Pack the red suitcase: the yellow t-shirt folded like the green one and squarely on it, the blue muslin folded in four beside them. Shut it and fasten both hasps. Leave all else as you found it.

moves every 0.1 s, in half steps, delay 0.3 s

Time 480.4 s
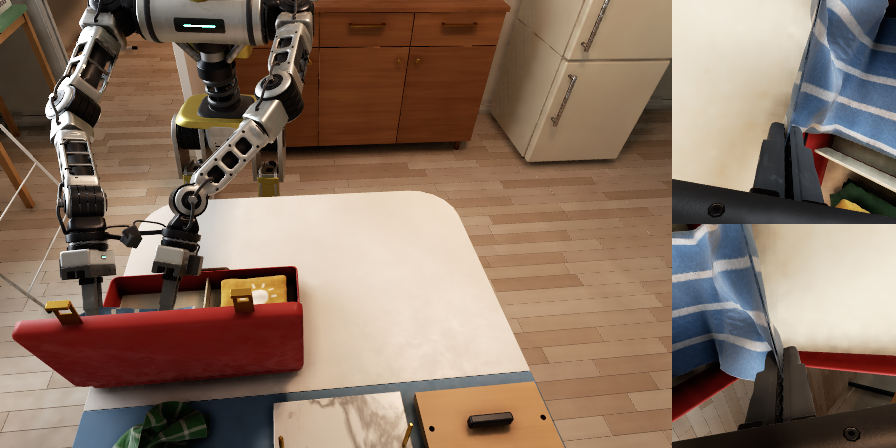C543 R402668366515567427508426433002e363624471 L432668370486566426492574567002e478608467

R499514522504500500500 L499514520504500500500
R499516524506500500500 L501516524506500500500
R499516524506500502500 L501516526508500502500
R499516524508500502500 L499516524508500502500
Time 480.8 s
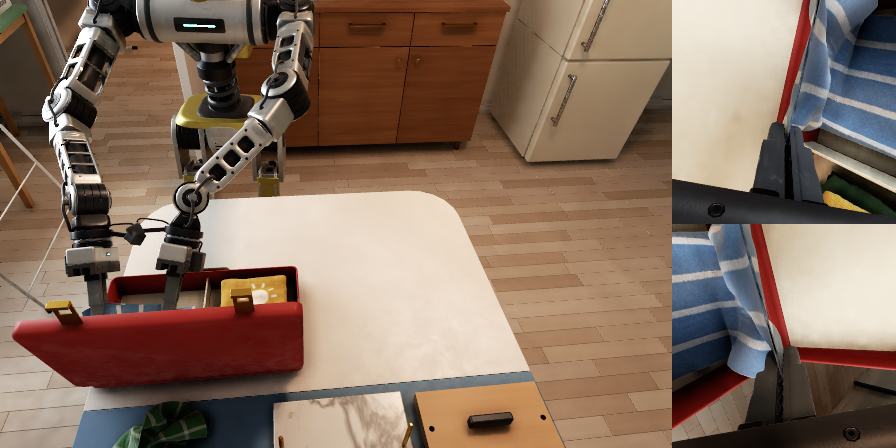C543 R402671371514569429508428431002e359626473 L432671375486568428492572569002e481608467

R499518526508500500500 L499518524508500500500
R499518526510500500500 L501520526508500500500
R499518524510500500500 L499520526510500500500
R499520524510500500500 L499520526510500500500
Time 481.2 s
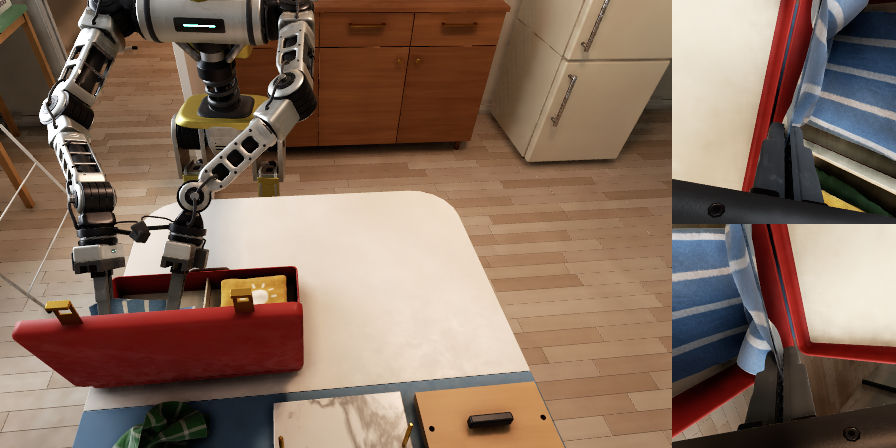C543 R402675376513573433509432428002e356628474 L432675379485571431491568573002e484608467

R499522524510500500500 L499520524510500500500
R499522524510500502500 L499522522510500502500
R497522522510500502500 L499524522510500502500
R497524522510500500500 L499524522510500500500
